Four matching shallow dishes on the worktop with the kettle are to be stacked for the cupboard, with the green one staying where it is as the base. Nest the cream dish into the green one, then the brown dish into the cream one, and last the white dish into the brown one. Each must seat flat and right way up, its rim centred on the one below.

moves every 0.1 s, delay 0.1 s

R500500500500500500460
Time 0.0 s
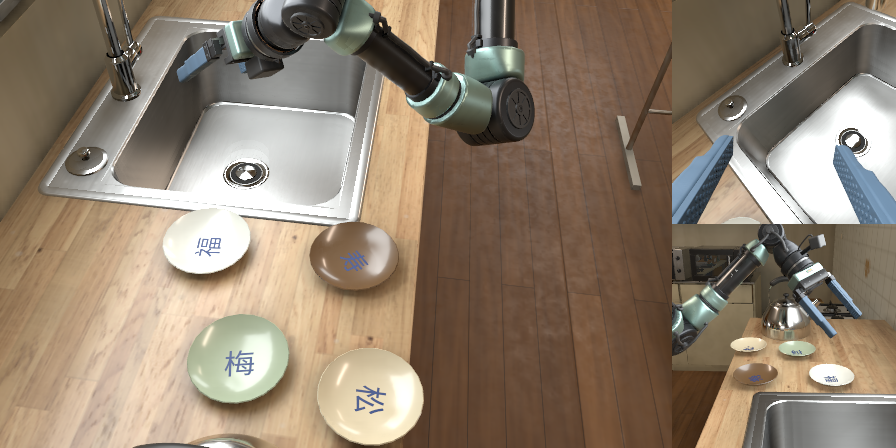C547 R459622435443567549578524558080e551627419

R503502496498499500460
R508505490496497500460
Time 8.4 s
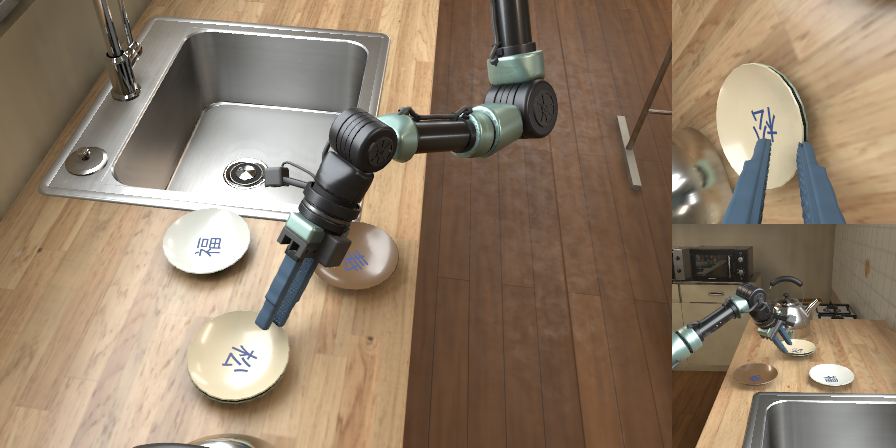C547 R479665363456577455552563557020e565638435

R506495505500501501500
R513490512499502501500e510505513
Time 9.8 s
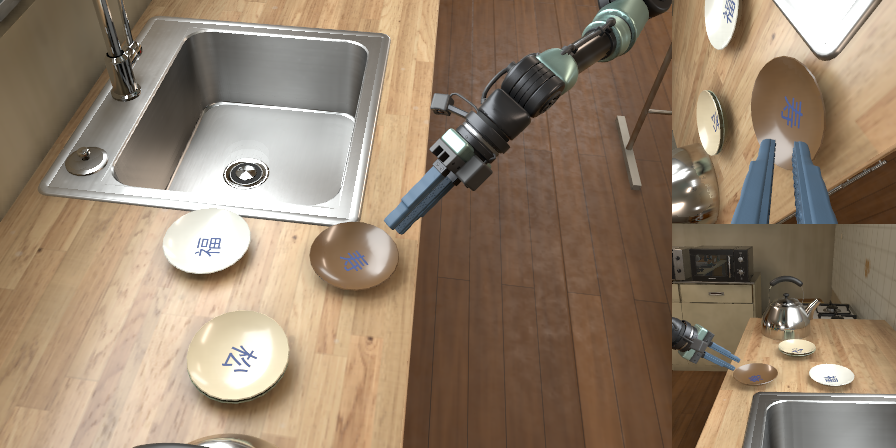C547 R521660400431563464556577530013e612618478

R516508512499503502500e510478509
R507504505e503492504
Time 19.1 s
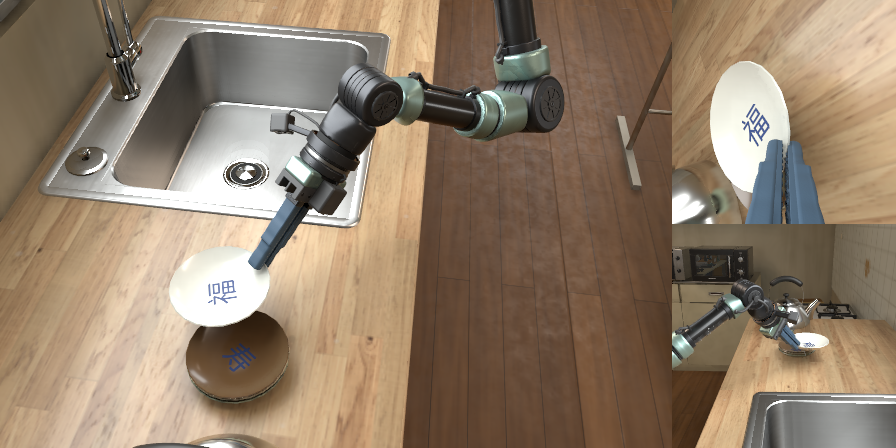C547 R476656376447573457550568553002e570641441

R511501468504490497500
R507503480503494498500
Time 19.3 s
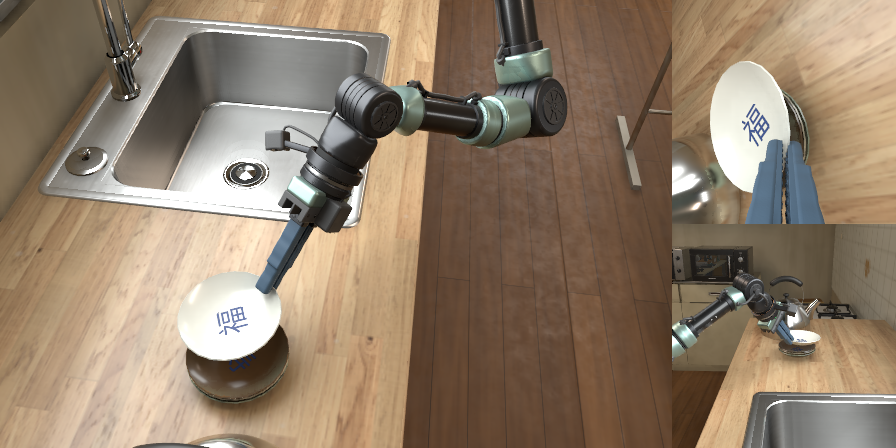C547 R479656368452576456546564561002e568638435

R504502490
hold
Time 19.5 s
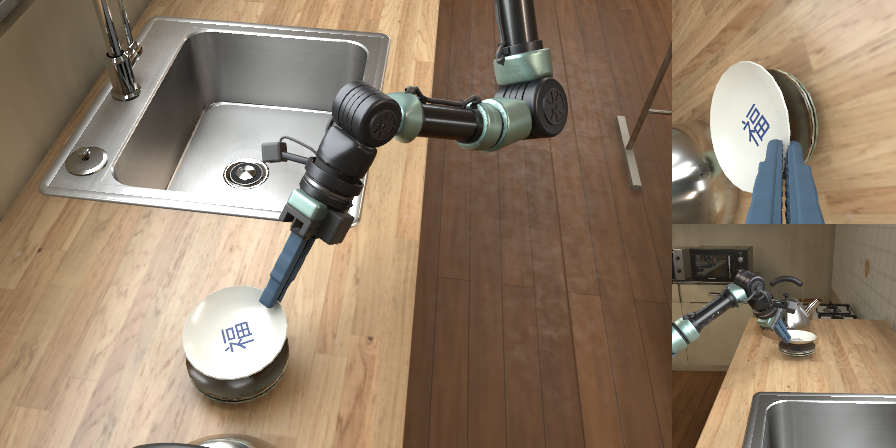C547 R480657365455578456545562564002e567636432

R500500500499499500500
hold
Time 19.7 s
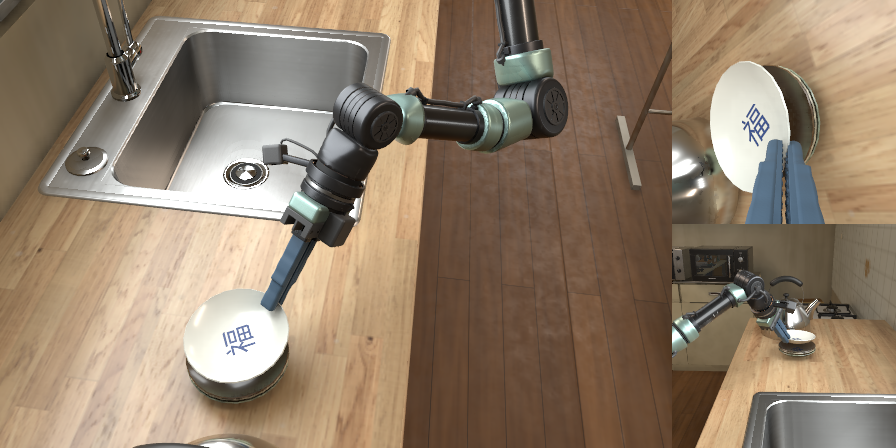C547 R480657364455577455545563564002e567636431

hold
R500505500
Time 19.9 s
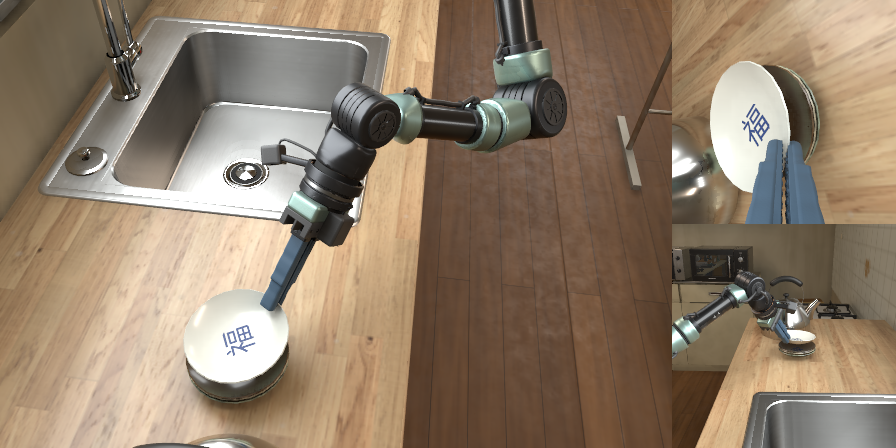C547 R480657364456577455545563564002e567636432

R500511500
R500512500
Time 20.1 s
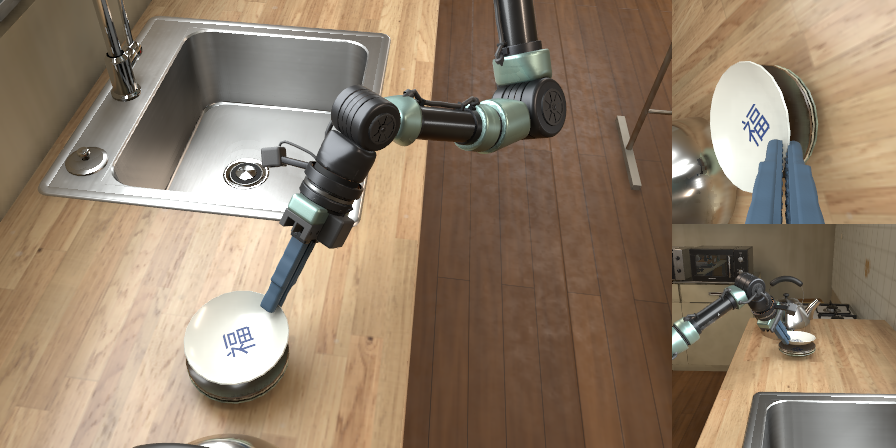C547 R480659364456577455545563564002e567636432

R500510500
R500508500499500500500e502501503
